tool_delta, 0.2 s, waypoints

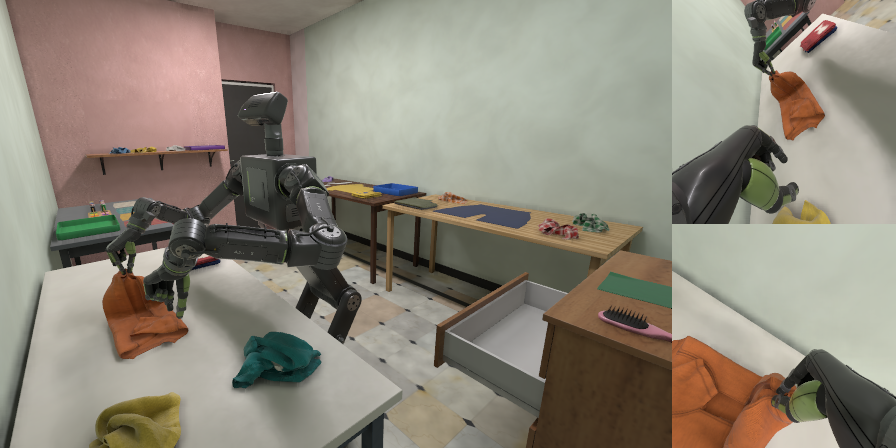R -714 433 1016, 12 98 -13, -75 0 -66, 0, tips 18 38 125, 16 53 126, 6 45 63, -10 43 56, -22 42 51. L -387 393 686, -7 100 -6, 79 2 -61, 18, tips 14 -24 124, 15 -69 125, 6 -43 75, -10 -41 66, -21 -39 60. Base. Camera 1370, -1 27 96, 100 2 0

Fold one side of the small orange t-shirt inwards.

R519500493500494500500t503541477i509460475m500500500r500500500l500500500 L500500500500500500501t500500500i500500500m500500500r500500500l500500500 B500500500
